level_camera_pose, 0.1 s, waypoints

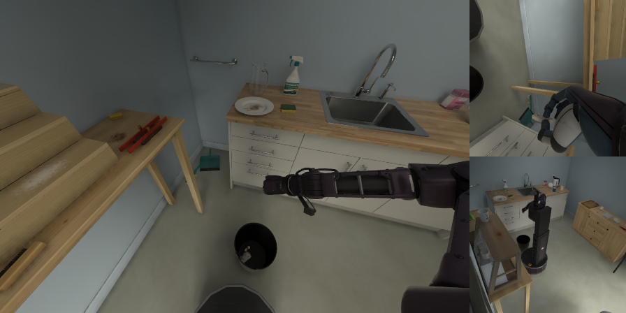R 140 507 338, 15 78 60, -99 17 3, 0, tips 14 28 91, 18 40 91, 5 37 58, -8 34 51, -18 34 47. Base. Head 0 45. Camera 1452, 0 71 71, 100 0 0
R535627335515578560401517503000t500500500i500500500m500500500r500500500l500500500 B500500500 E500500

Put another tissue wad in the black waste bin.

R536640334517579559402518503000t501503499i500496498l500500501 E498500
